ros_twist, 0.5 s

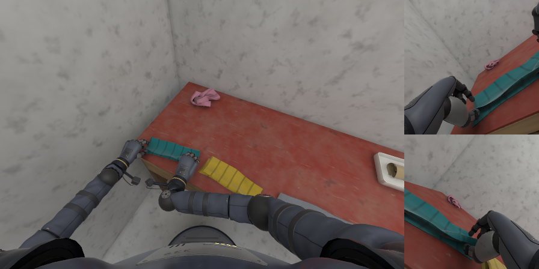R 464 56 831, 60 -23 -77, 72 -26 64, 9, tips 15 29 124, 16 64 125, 6 44 74, -10 40 66, -22 39 59. L 530 268 830, 60 -22 -77, -72 27 -64, 8, tips 15 -30 125, 15 -63 125, 7 -44 74, -10 -40 66, -21 -39 60. Base. Head 0 54. Camera 123 0 1506, 58 0 -81, 0 -100 0

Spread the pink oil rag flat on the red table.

right_twist: {linear: {x: -0.029, y: 0.007, z: 0.059}, angular: {x: 0.04, y: 0.10, z: 0.02}}
right_gripper: {position: 0.022}
right_thumb: {thumb_x: 0.000, thumb_y: -0.007, thumb_z: 0.000}
right_index: {index_x: 0.000, index_y: 0.007, index_z: 0.000}
right_middle: {middle_x: 0.000, middle_y: 0.000, middle_z: 0.000}
right_ring: {ring_x: 0.000, ring_y: 0.000, ring_z: 0.000}
right_little: {little_x: 0.000, little_y: 0.000, little_z: 0.000}
left_twist: {linear: {x: -0.027, y: 0.007, z: 0.060}, angular: {x: 0.03, y: 0.10, z: 0.00}}
left_gripper: {position: 0.022}
left_thumb: {thumb_x: 0.000, thumb_y: 0.008, thumb_z: 0.000}
left_index: {index_x: 0.000, index_y: -0.008, index_z: 0.000}
left_middle: {middle_x: 0.000, middle_y: 0.000, middle_z: 0.000}
left_ring: {ring_x: 0.000, ring_y: 0.000, ring_z: 0.000}
left_little: {little_x: 0.000, little_y: 0.000, little_z: 0.000}
cmd_vel: {linear: {x: 0.000, y: 0.000}, angular: {z: 0.000}}
head: {pan: 0.00, tilt: 0.00}
